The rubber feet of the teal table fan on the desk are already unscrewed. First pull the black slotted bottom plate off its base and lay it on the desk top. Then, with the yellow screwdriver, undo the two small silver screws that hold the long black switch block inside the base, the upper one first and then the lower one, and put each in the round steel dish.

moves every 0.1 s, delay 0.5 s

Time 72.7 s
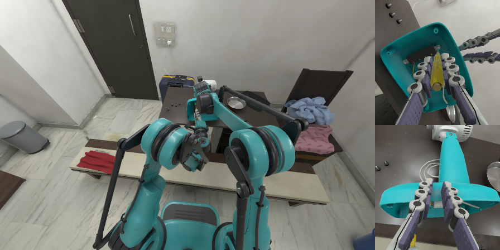C550 R523638429510569571599498488017e537562285 L515652402492510599511401511014e488569293

L500499500
L500499499499500503500
L500498498498502522500
L501497499496505544500
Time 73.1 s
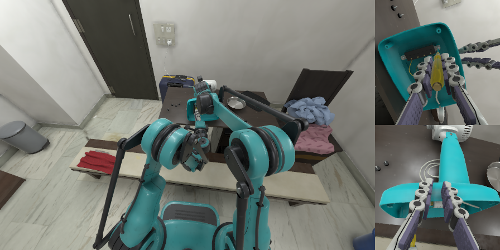C550 R523638429510569571599498488017e537562285 L515652402492510599506401511014e489569294

L501496499495507561500
L502496499495508569500
L502496499495508571500
L502497500495508572500
L502497500494507572500
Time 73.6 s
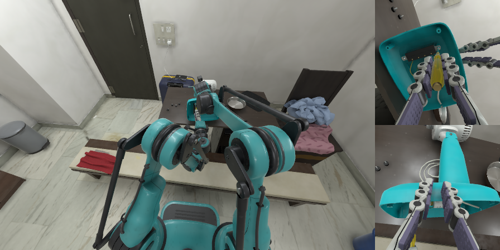C550 R523638429511570571599498488017e537562284 L515652402491511599513402512014e489569293

L503498500494508573500
L503498499494508573500
L503499499495508573500
L502499499495508572500
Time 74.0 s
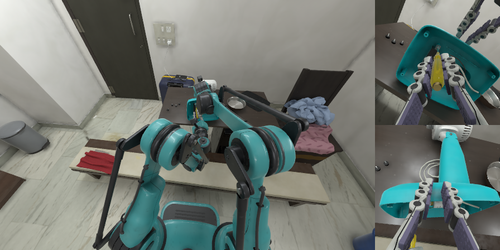C550 R523638428511570571599498488017e537562284 L515651401492511599576436513014e488568292

L502500500495508572500
L502501500494508572500
L501501499494508573500
L501501499494508573500
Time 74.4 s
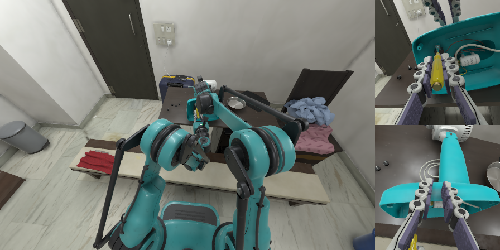C550 R523638428511570571599498488017e537562284 L516651402492511599599514507014e488568292

L500501499495507569500
L500501501497505550500
L500500502499503524500
L499498502501499488500
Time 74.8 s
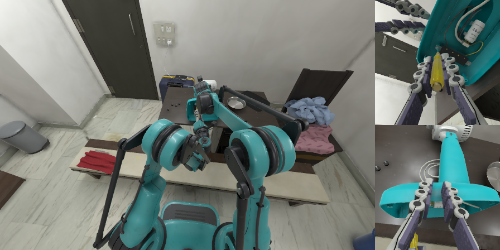C550 R523638428511570571599498488017e537562284 L517652402492511599557582496014e489569292

L499497502503496458500
L499496502505493438500
L499496502506492430500
L498496502506492427500
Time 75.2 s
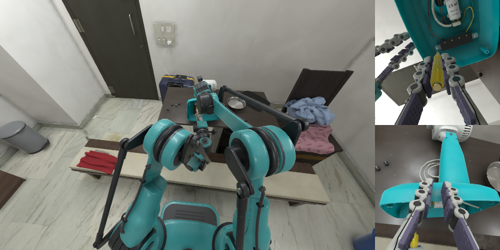C550 R523638428511570571599498488017e537562284 L517652402491510599480597488014e490569293

L497497502506492426500
L497497502506492426500
L497498501506491426500
L496498501505491426500
